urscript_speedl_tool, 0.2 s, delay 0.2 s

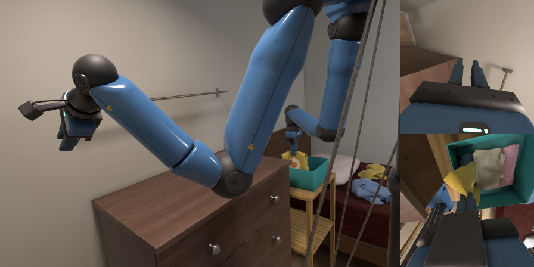R 475 369 1183, 1 100 0, 70 -1 71, 5. L -330 81 525, -66 58 49, -31 -79 52, 22. Base. Camera 558, -2 18 98, 100 10 0

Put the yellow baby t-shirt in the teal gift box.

speedl(in_tool([-0.003, 0.040, 0.014, -0.03, 0.00, 0.00]), a=5) # right
rq_move(235) # right
speedl(in_tool([0.000, 0.000, 0.000, 0.00, 0.00, 0.00]), a=5) # left
rq_move(195) # left
set_base([0.000, 0.000, 0.00])
